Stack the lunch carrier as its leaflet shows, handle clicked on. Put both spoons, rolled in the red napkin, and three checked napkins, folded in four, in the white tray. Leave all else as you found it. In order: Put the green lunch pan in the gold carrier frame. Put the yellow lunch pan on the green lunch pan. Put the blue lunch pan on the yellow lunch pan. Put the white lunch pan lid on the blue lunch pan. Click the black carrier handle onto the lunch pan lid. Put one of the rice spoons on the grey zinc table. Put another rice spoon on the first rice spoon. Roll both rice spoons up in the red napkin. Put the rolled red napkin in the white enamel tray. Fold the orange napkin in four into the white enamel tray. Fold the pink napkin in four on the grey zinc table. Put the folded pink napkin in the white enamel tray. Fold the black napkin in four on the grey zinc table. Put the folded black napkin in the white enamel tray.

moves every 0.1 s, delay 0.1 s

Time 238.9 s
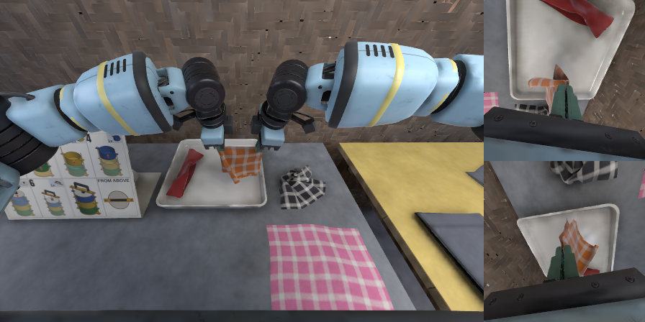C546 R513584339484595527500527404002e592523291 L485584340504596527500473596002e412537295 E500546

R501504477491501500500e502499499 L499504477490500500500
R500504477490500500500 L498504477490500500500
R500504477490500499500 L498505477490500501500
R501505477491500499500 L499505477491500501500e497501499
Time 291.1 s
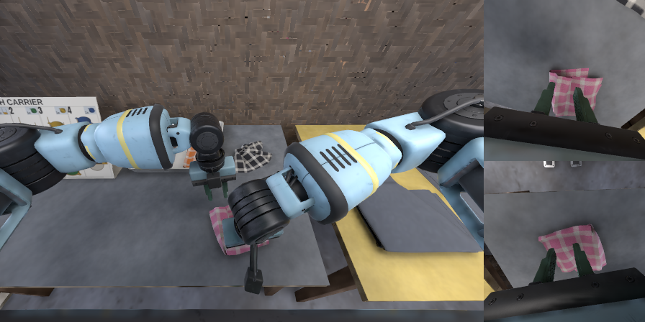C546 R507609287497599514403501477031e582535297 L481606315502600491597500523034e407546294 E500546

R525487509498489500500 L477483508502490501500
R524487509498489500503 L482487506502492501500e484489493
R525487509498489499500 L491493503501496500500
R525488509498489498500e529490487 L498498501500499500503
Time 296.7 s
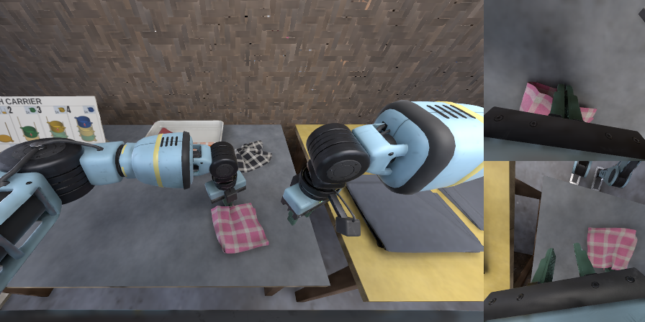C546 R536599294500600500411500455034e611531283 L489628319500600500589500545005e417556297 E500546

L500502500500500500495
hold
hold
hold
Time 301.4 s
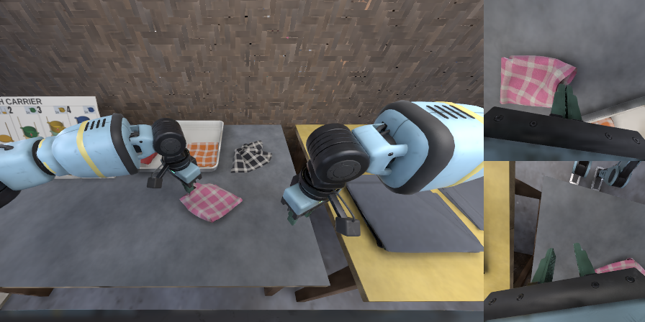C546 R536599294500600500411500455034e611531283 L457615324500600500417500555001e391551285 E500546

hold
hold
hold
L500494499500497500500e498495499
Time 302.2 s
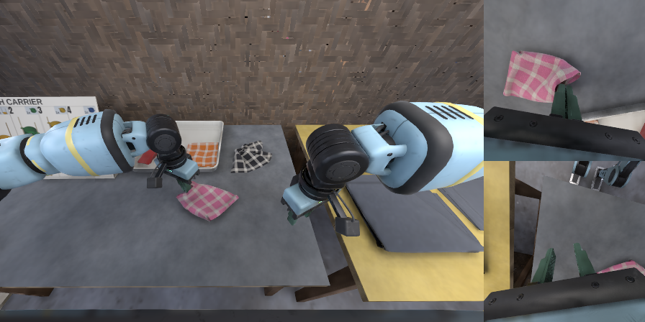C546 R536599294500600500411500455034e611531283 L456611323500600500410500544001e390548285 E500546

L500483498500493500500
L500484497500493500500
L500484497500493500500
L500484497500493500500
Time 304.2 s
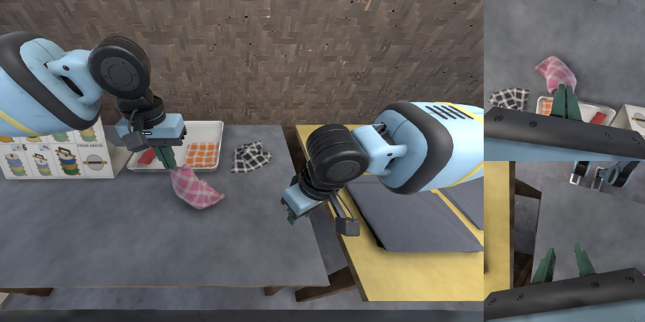C546 R536599294500600500411500455034e611531283 L457575316500600500400500501001e388532283 E500546

hold
hold
hold
hold
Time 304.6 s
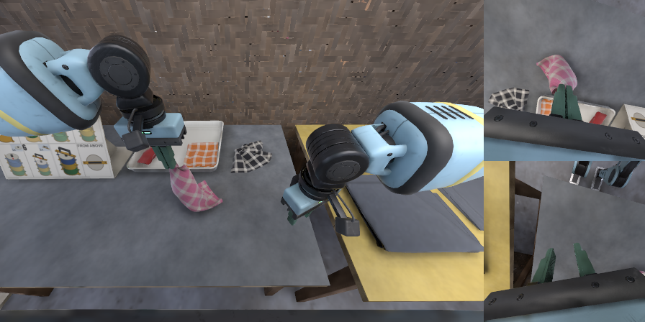C546 R536599294500600500411500455034e611531283 L457575316500600500400500501001e388532283 E500546

hold
hold
hold
hold
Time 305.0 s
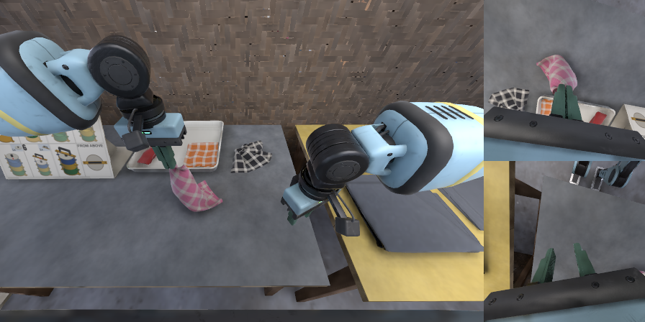C546 R536599294500600500411500455034e611531283 L457575316500600500400500501001e388532283 E500546

hold
hold
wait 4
L501500500 B500501500
L503500500 B501503500
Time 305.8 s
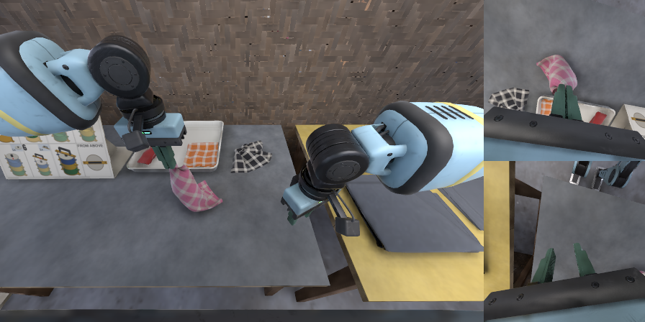C546 R536599294500600500411500455034e611531283 L457575316500600500400500501001e388532283 E500546

L504500499 B501504500
L505500499 B502506500
L508500498 B502508500
L510500497 B502510500
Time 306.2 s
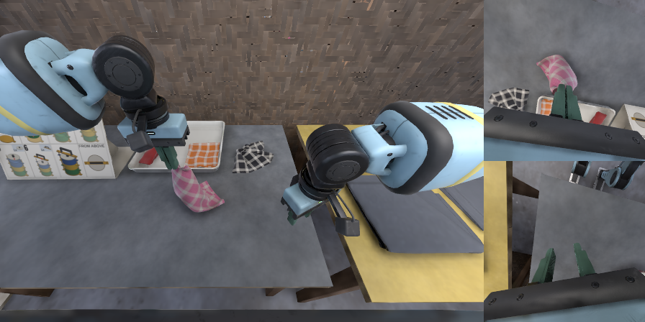C546 R536599294500600500411500455034e611531283 L460575316500600500400500501001e390532284 E500546

L511500497e507495504 B503511500
L512500496 B503512499
L513500497 B504513499
L514500497 B504514500
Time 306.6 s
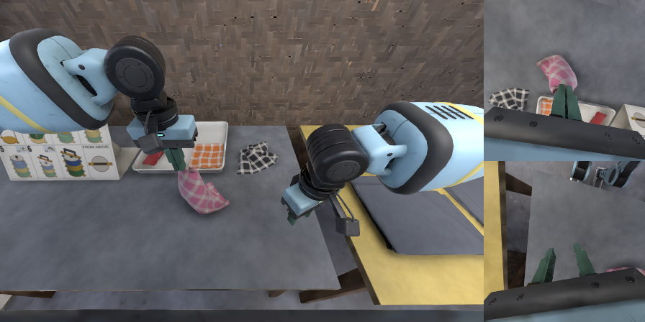C546 R536599294500600500411500455034e611531283 L465575314500600500400500501001e394531286 E500546

L515500497 B504515500
L515500496 B504516500
L515500495 B504516500
L516500496 B504516500
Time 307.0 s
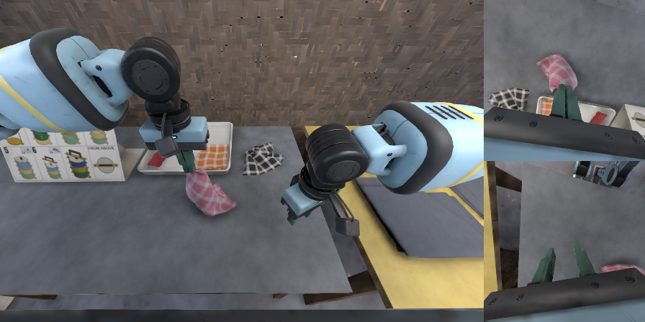C546 R536599294500600500411500455034e611531283 L471575312500600500400500501001e399530289 E500546

L516500496 B504516499
L515500496 B504515499
L515500496 B503515500
L514500497 B503514500
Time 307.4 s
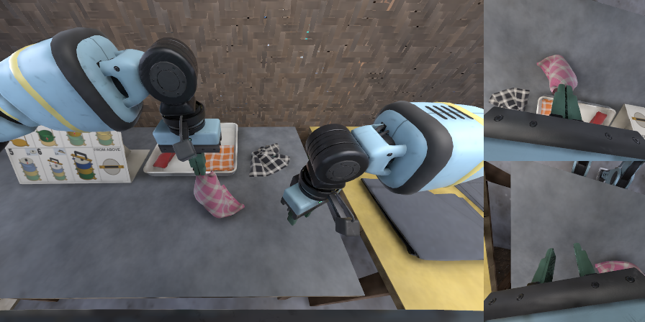C546 R536599294500600500411500455034e611531283 L478575310500600500400500501001e404530291 E500546

R500500500 L512500496 B503513500
L511500497 B503511500
L510500498 B503510500
L509500498500499500500 B502509500
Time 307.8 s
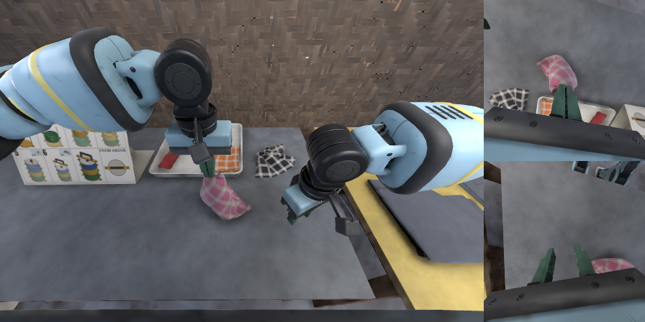C546 R536599294500600500411500455034e611531283 L483575309500600500400500501001e408530293 E500546

L507500498 B502507500
L505500498 B501505500
L504499499 B501503500
hold
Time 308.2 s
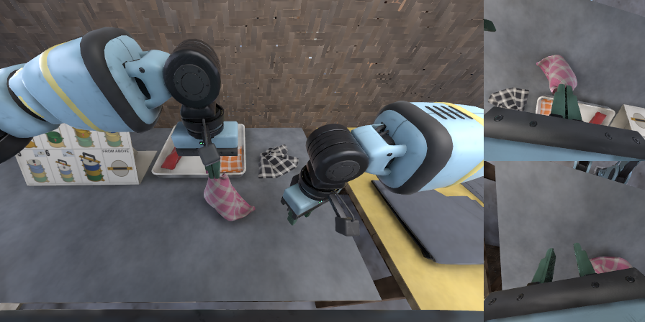C546 R536599294500600500411500455034e611531283 L485575309500600500400500500001e410529294 E500546

hold
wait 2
L500500500
R498500503500497500500 L499501499
R494501508500490500500 L496503495
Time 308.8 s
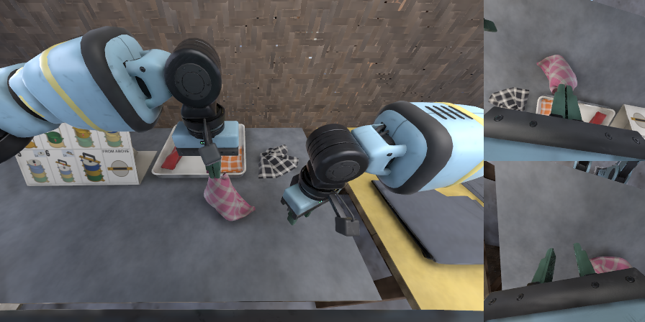C546 R536599295500600500411500455034e611531283 L485575309500600500400500500001e410529294 E500546

R491502513500484500500 L493505493
R490503515500482500500 L492505492
R491503514500482500500 L492505492
R491502514500482500500 L492505492
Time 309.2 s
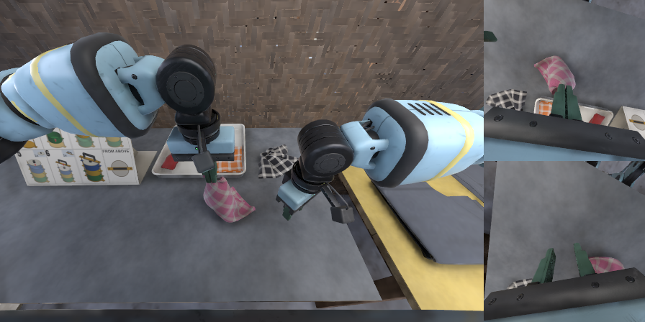C546 R532600300500600500423500436034e607533286 L483577305500600500400500500001e406531293 E500546

R490502514501482500500 L493505492
R490502515501483500500e490500506 L493505492
R491503515500483500500e489500506 L492505492
R491503514500483500500e489502506 L492505492
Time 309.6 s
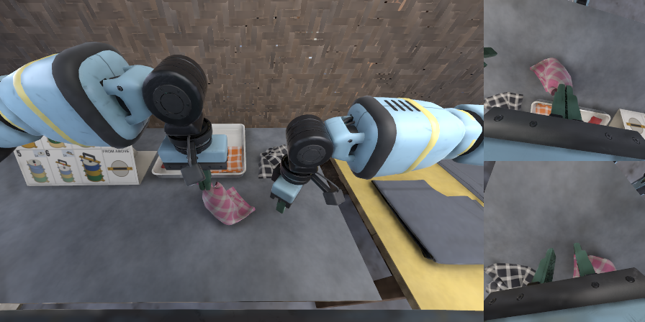C546 R528601306500600500443500418034e602534289 L479579302500600501400500500001e403532291 E500546

R490503514500482500500e489502506 L492506492
R490501515500482501500 L493505492
R490502514500482500500 L493505492
R490503513501483500500 L493505492
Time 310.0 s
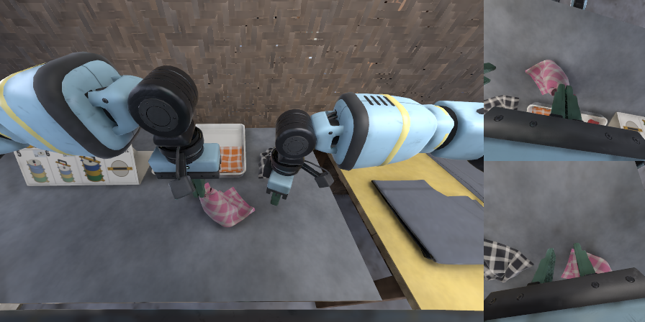C546 R524602312500600500464500407034e598534291 L476581299500600500400500500001e400533290 E500546

R488504513501483500500 L494504494
R486504513500483500500 L496502497
R485505512500482500500
R484505512500482500500
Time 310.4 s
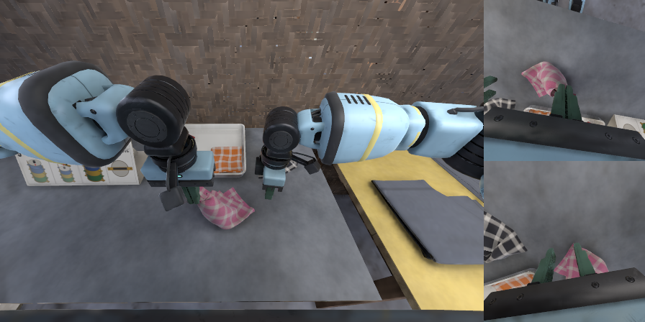C546 R519604318500600500492500400034e590537294 L474583297500600500400500500001e397534289 E500546

R483506512500483500500
R482506511501483501500e480503506
R482506511501483501500e481502505
R482505511500482500500
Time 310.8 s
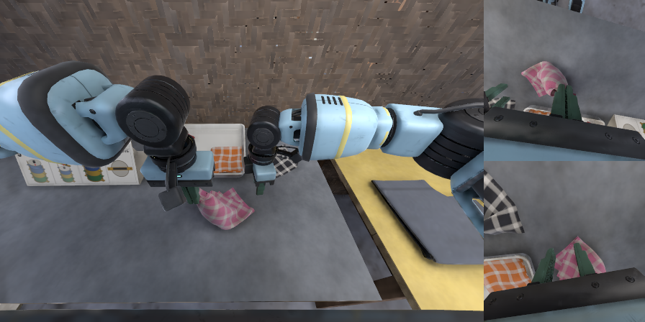C546 R511606323500600500518500402034e582539297 L474583297500600500400500500001e397534289 E500546

R483506511500483500500
R483506512501483500500
R483506511501483500500
R482509510500482500500
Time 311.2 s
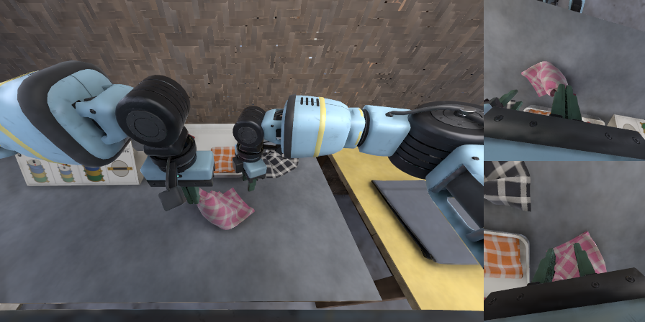C546 R504609328500600500543500410034e573542299 L474583297500600500400500500001e397534289 E500546

R482513510500486500500
R482518509500493500500
R486518507
R493510504
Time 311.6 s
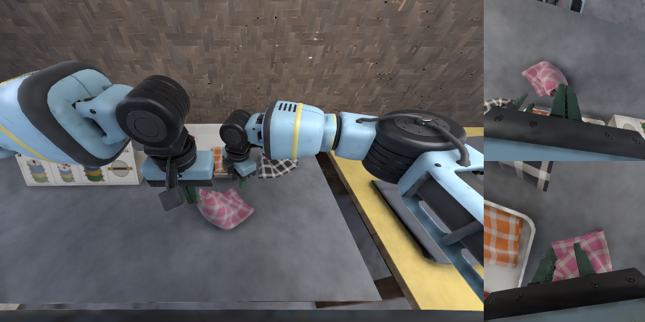C546 R496615332500600499557499418034e564547299 L474583297500600500400500500001e397534289 E500546

hold
hold
hold
L497504495500504500500
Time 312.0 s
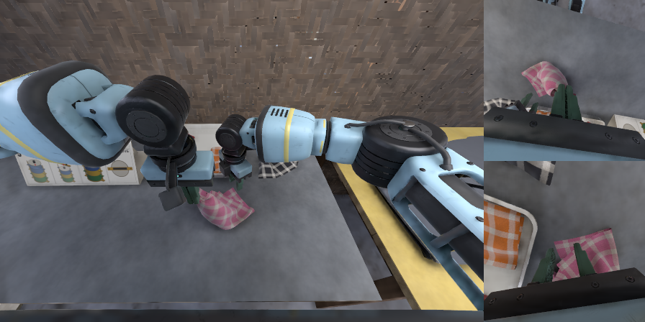C546 R495616332500600500557500418034e564547299 L474583297500600500400500500001e397534289 E500546

L493509490500508500500
L492511488500509500500
L492511488500509500500
L492510488500509500500
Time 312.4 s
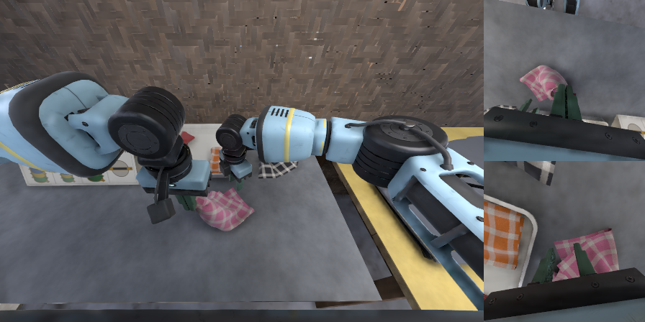C546 R495616332500600500557500418034e564547299 L471586293500600500401500511001e394537287 E500546

L492510488499509500500
L492511488499509500500
L492511488500510500500
L492511488500509500500
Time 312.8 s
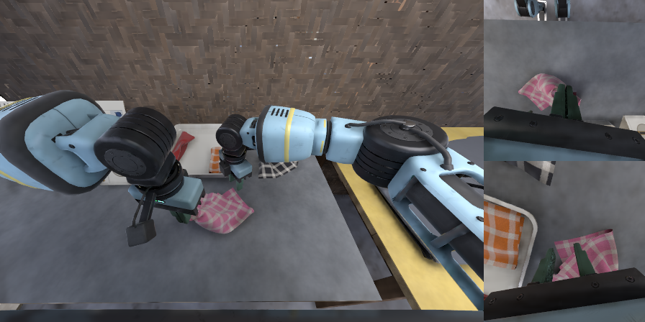C546 R495616332500600500557500418034e564547299 L468591287500600500403500524001e390540285 E500546

L492511489500509500500
L493511490500509500500e494503495
L493512492500509500500
L494512492500510501500
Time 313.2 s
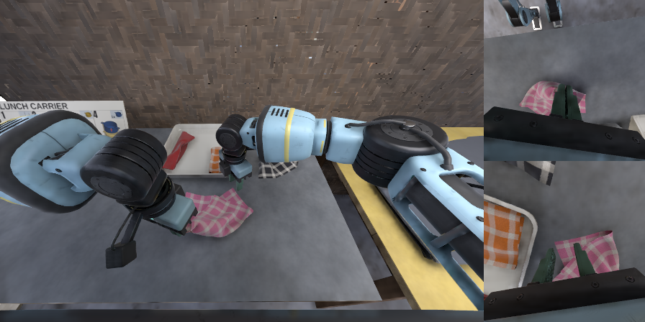C546 R495616332500600500557500418034e564547299 L465596283500600500407500538001e387542283 E500546

L494513493500510500500
L494513493500509500500
L494513493500509500500
L494513493500509500500
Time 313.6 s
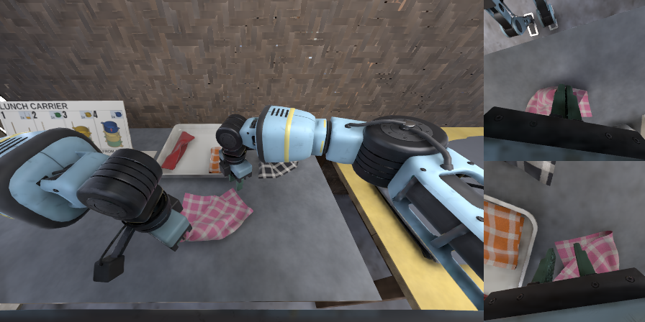C546 R495616332500600500557500418034e564547299 L462601280500600500414500550001e385545281 E500546

L494512493500509500500
L494512493500509500500
L495512494500509500500
L497508497500506500500
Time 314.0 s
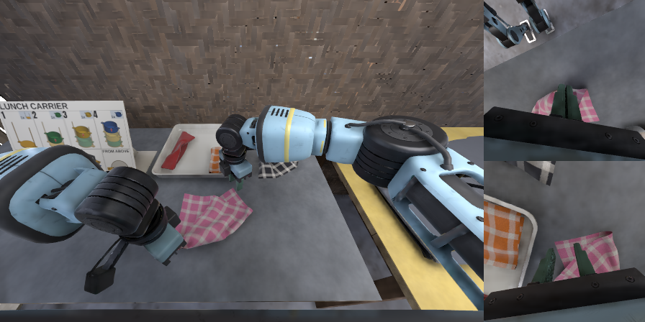C546 R495616332500600500557500418034e564547299 L459606277500600500421500561001e382549279 E500546

hold
hold
hold
hold
